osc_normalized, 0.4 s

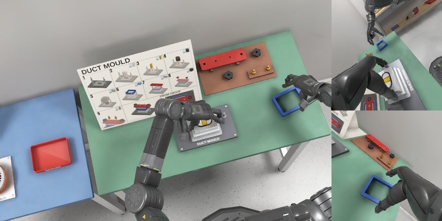R 412 -455 71, 1 18 -98, 100 -5 0, 96, tips 15 -12 123, 23 101 126, 6 105 125, -10 40 66, -22 39 60. L 478 -103 113, -8 -3 -100, 20 98 -4, 96, tips 14 9 124, 23 -102 126, 6 -102 126, -10 -43 56, -22 -42 51. Base. Camera 45 136 1641, 34 -9 -94, -49 -87 -10

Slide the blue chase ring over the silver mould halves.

[0.004, -0.019, -0.013, -0.033, 0.000, -0.021, -1.00, 0.000, 0.000, 0.000, 0.000, 0.000, 0.000, 0.000, 0.000, 0.000, 0.000, 0.000, 0.000, 0.000, 0.000, 0.000, 0.092, 0.442, 0.141, -0.139, 0.354, 0.650, -0.99, 0.000, 0.006, -0.001, -0.001, -0.012, -0.009, 0.000, -0.009, -0.006, 0.001, 0.012, 0.027, 0.003, 0.013, 0.035, 0.000, 0.000, 0.000]
